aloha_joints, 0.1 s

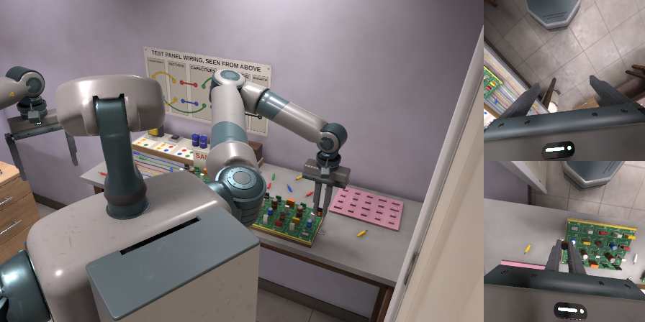R joints 104 27 92 133 87 76 84, 138 -616 107, 1 -1 -100, 89 45 0, 16. L joints 104 17 -88 86 -77 97 -110, 623 28 254, 0 0 -100, 0 100 0, 128. Torso joints 648. Base. Camera -440 150 837, 68 -53 -51, -61 -80 2
[1.813, 0.294, -1.528, 1.501, -1.347, 1.698, -1.915, 1.00, 1.816, 0.477, 1.607, 2.313, 1.527, 1.320, 1.461, 0.13, 0.648, 0.000, 0.000, 0.000]

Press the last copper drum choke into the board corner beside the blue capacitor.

[1.813, 0.292, -1.528, 1.501, -1.347, 1.698, -1.914, 1.00, 1.799, 0.410, 1.651, 2.410, 1.563, 1.310, 1.431, 0.00, 0.648, 0.000, 0.000, 0.000]
